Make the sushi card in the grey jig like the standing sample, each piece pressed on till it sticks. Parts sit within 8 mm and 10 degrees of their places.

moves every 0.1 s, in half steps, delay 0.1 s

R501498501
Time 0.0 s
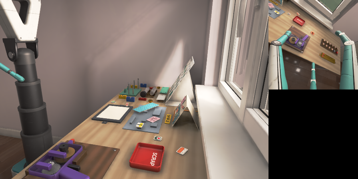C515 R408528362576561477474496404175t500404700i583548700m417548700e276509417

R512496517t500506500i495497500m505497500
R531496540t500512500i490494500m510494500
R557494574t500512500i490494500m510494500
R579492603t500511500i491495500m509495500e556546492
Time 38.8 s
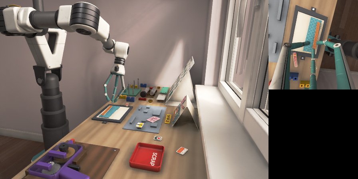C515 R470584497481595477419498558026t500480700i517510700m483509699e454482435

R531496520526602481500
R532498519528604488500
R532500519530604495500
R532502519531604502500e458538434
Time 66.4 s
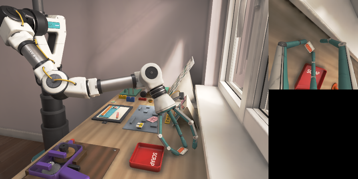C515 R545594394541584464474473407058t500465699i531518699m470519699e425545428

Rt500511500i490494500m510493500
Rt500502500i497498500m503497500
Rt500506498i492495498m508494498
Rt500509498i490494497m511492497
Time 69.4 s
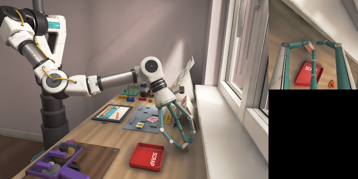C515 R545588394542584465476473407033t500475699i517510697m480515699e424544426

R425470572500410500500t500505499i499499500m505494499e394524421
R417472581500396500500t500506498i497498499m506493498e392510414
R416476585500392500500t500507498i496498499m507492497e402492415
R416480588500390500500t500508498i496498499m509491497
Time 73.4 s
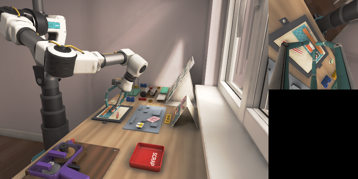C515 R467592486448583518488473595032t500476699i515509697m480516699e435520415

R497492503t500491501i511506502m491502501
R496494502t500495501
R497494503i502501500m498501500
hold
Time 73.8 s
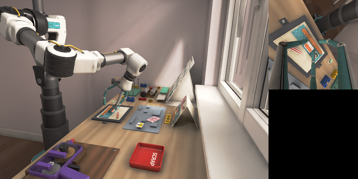C515 R467591486448583518488472595052t500467700i527516700m471517700e435519414

R497494503
R499492501
R496488499497504500500
R488486483485524505500
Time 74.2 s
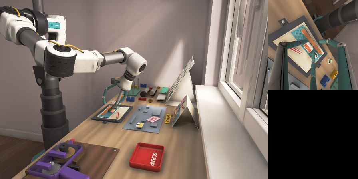C515 R466590486448583518488472595053t500467700i528516700m471517700e435519414

R478490468472544510500
R479500470475540509500
R488512483
R494518497
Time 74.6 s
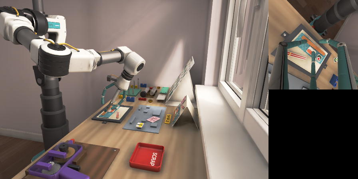C515 R464589482448583518509485598053t500467700i528516700m471517700e432518410

R499520501
R497518503
Rm494499502
R497498503m490499503
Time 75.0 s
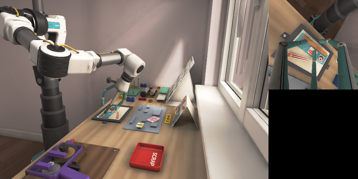C515 R464592481448583518510485598048t500467700i528516700m480517697e432519410

R496480502m487500504
R503462500m485500504
R508452500m487500502
R508460500m497501500
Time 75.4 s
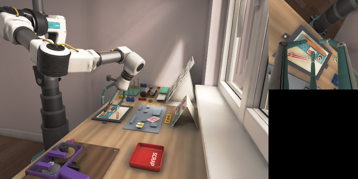C515 R464588481448583518510485598055t500467700i528516700m468516701e432518409

Rm504501499
Rm506500499
R500496503
hold
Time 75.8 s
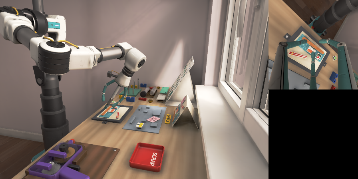C515 R465584481448583518510485598053t500467700i528516700m471516700e433516409

hold
hold
R501492525501510501500t500505500i496498500m505498500e503496503
R501488552506520503500t500505499i494497499m507497499e505502507
R502486589510532504500t500502500i498499500m502499500e502516513
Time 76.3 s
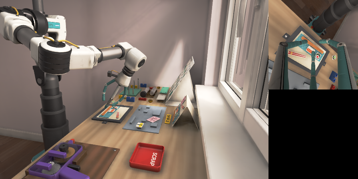C515 R465584483448583520513485598047t500470700i526515700m474515700e433515409

R503490612514542505500t500503499i498499499m503498499e499528516
R502498627519548504500t500501500i500500501m499500500e492540514
R502508633520550502500m500500501e485548513
R501520632520550499500m499501500e476558514
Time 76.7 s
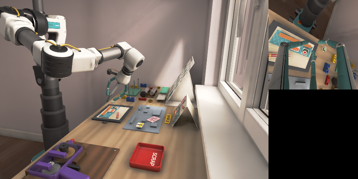C515 R466582500452580536533479592041t500473699i524514699m477513699e433519412

R501530626521548498500e471562514
R498534602517540497500
R499532572513528498500
R499520540507516498500
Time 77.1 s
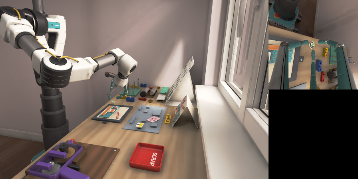C515 R467587525467574558558468575043t500473699i524514700m476514699e430529415

hold
hold
R499500501
hold
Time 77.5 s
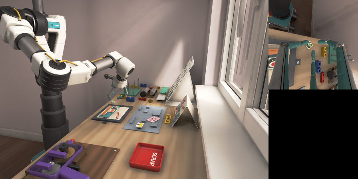C515 R468589528470573561562466571043t500473699i524514700m476514699e428532416

hold
hold
R499500501
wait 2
R496512510
R492524517
R491534519
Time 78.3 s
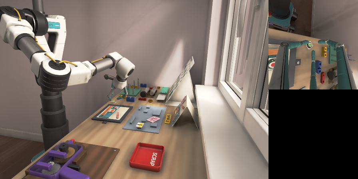C515 R467590528470573561562466571043t500473699i524514700m476514699e428532416

R493532513
R497522506
hold
hold
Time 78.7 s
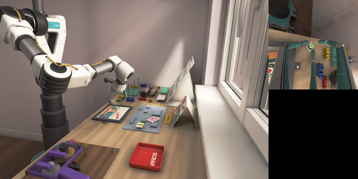C515 R466595530470573561562466571042t500474699i524514700m476515699e427535418

R500506503t500498501m500499501
Rm499499501
Rt500500501i497498500m501498501
Rt500506501i492495500m505496500
Rt500511501i490494500m509493500
Rt500503499i494497498m505496498
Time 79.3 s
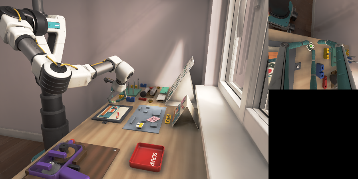C515 R467595530470573561562466571035t500476699i520512700m479513700e427535418

Rt500507497i489494496m512492496
Rt500512496i485492494m516489494
Ri488493496
hold
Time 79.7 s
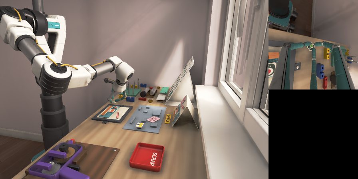C515 R467596530470573561562466571014t500484698i506504696m488512698e427535418

R499502501i499499500
hold
hold
hold
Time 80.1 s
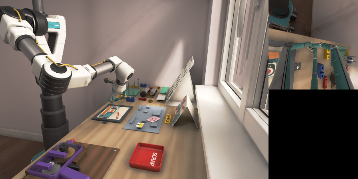C515 R467596530470573561562466571009t500485698i501500694m493514698e427535418

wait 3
R499492501
R499482501
R499466501
R497460503t500506499i504502502m501489499
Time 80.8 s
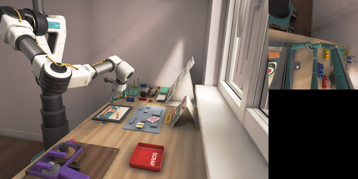C515 R467594530470573561562466571008t500484698i501500694m494514697e427535418

R497468503t500503499i508504503m497491500
Rt500503499
hold
hold
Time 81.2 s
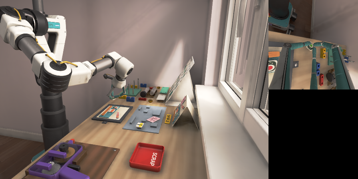C515 R466589530470573561562466571015t500482699i508504697m490511699e428533417

hold
R497494486501518499500
R493488466501540499500
R489486441503568500500
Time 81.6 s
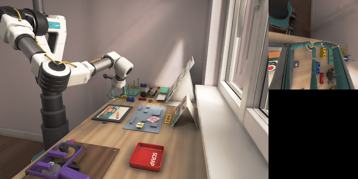C515 R467589529473573563565466568016t500482699i508504697m489511699e427533416

R486484427503586500500t500505499i499500500m503494498
R483486421504598501500t500506499i498499500m505493498
R481486423506602500500t500508498i496498499m506492497
R482490429504604498500t500506498i498499499m505493498
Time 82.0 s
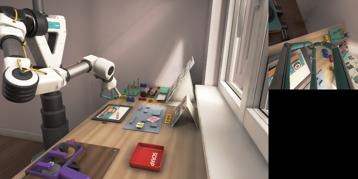C515 R467587517507572568590465527015t500482699i507504697m489511699e405536399

R483492430503604500500t500507498i498499499m506492497
R487492431501604499500t500508498i498499499m507491497
R490494431501604499500t500509497i497498499m508490496
R493498431500606497500t500510497i496498499m509489496
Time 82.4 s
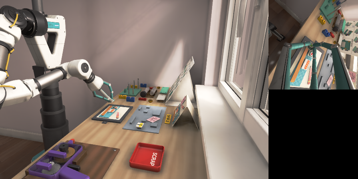C515 R466586503546571553589465470012t500483699i504502696m491512698e377547397

R495502432500606500500i497498499
R497504432499608501500t500510497e430588626
R497506432499608501500t500509497i501501500m504489497e457582638
R499510434497608503500t500507498i503502501m501490498e482576646
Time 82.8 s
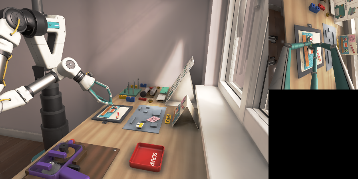C515 R467586489568571517555466424008t500483699i501500695m495513698e359562414

R500514438497604503500t500506499i505503502m499491499e500566647
R501514449497586503500e513548624
R501514463497564503500t500507498i501500500m502490498e515530590
R502508480499536501500t500506498i501500500m501492498
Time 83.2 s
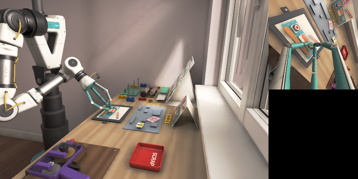C515 R467588475565573478506467406013t500482699i505503697m492512698e358574437

Rt500504499i504502502m498494500
Ri504503502
R499500501499502501500i502502501m500494499
hold
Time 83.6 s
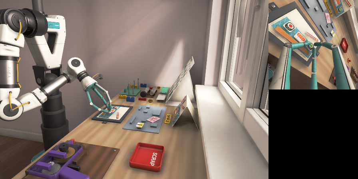C515 R467589473562573471495466406016t500482699i508505698m488511699e359576444

Rm503494498
Ri500499499
R500506503500494500500
R500514503500490500500
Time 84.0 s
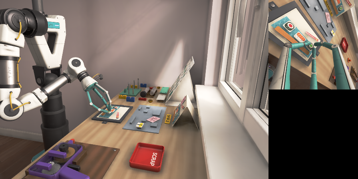C515 R467589473562573470495466406016t500482699i508505697m488511699e359576444

R500518503
R500518500
R500512503
hold
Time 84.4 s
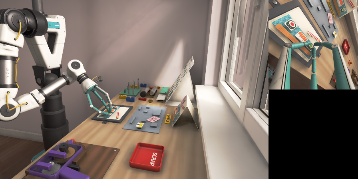C515 R467592473563573473499466406016t500482699i508504697m488511699e358575442

R499504501t500505499i498499500m505493498
Rt500506498i497499499m507492497
Rt500507498i496498499m508491497
Ri497498499
R500498500t500503499i502501501m504493498
R500494500t500497500i511506502m496497499
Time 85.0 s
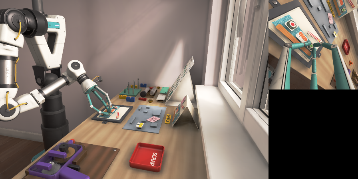C515 R467592473563573473499466406013t500484699i504502696m488512699e357575441

R500492500t500492500i516509503m491500500
Rt500492501i513508503m491502501
R500492503i507504501m494503501
R501494501
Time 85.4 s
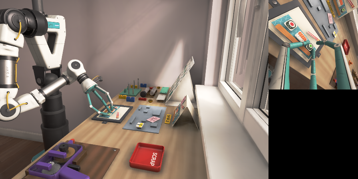C515 R467592473563573473499466406033t500476699i519511699m480511699e358575442

R501494501
R501494501
R500492503
R499488499496496502500
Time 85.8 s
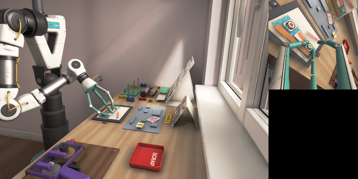C515 R467591473563573473499466406037t500475700i521512699m478513700e358575442

R495488485480478506500e514488456
R493490472467462513500t500501500e518478424
R495500473469464513500e513478430
R495512485e500484459
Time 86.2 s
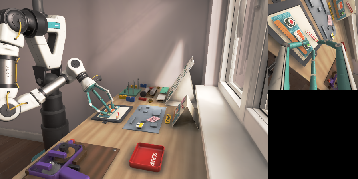C515 R467589471563573473506460408037t500475700i521512699m478513700e360574436

R497518497
R499518501
R499518501499500501500t500497500
Rt500495501
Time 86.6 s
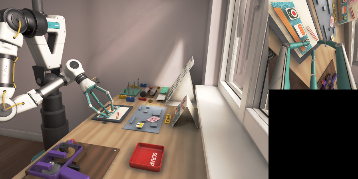C515 R467591469563573473519452415035t500479699i521512699m478513700e360572431

R499500499t500493502
R499484499t500491503
R493466502t500490503
R488454508t500492502
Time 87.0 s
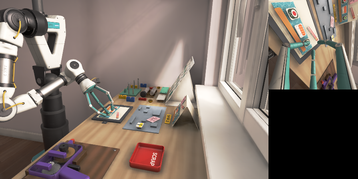C515 R467591469563573473520452415034t500480698i521512699m478513700e360572432

R488460508t500499500e512502505
Rt500503499
Rt500504499
hold
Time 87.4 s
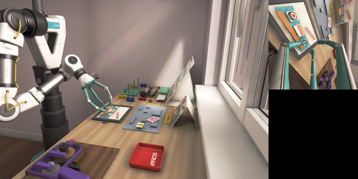C515 R465585469563573473520452415039t500472700i521512699m478513700e362573433

hold
hold
hold
R500496503
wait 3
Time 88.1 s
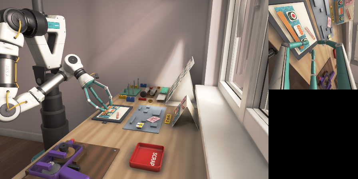C515 R465584469563573473520451415037t500475699i521512699m478513700e363573433

R525490496503486497500t500497500i503502500m498501500
R558484488504470496500t500492500i508505500m493504500
R598482476507450495500t500490500i509505500m491505500e527448391
R625484468510436495500e540424365
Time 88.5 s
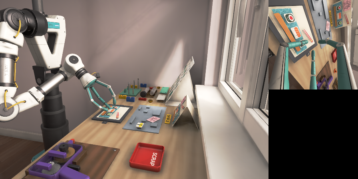C515 R471583468566572481528452417049t500469700i527515699m474515700e364571430

R639488465513428498500e551408359
R640492463514428502500e563402373
R637498466514430505500e581402395
R635502466512434508500e597404418
